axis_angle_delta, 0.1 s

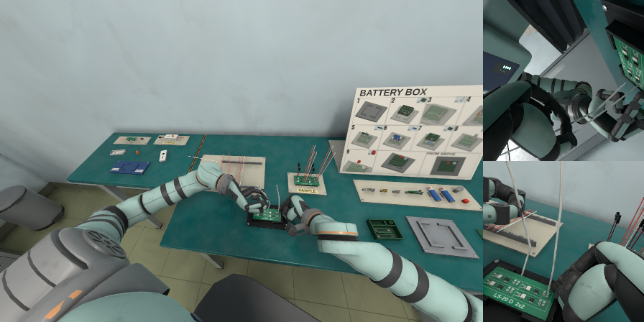R 405 75 25, -9 54 -84, 96 28 7, 0, tips 18 37 68, 14 41 105, 5 37 63. L 381 112 113, 56 -83 -6, 82 56 -9, 0, tips 14 -34 91, 17 -44 92, 6 -37 55. Base. Head 29 39. Camera 163 42 533, 55 37 -75, 47 -88 -9

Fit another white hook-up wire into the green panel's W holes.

right position: 0.0 0.0 -0.2; rotation: -0.63 0.77 -0.03 0.1; thumb: 0.0 0.1 0.0; index: 0.0 0.0 0.0; middle: 0.0 0.0 0.0
left position: 2.0 1.8 0.3; rotation: 0.74 0.65 -0.18 2.6; thumb: 0.2 -0.4 -0.2; index: 0.0 0.4 -0.2; middle: 0.0 -0.1 -0.1
base: 0.0 0.0 0.0
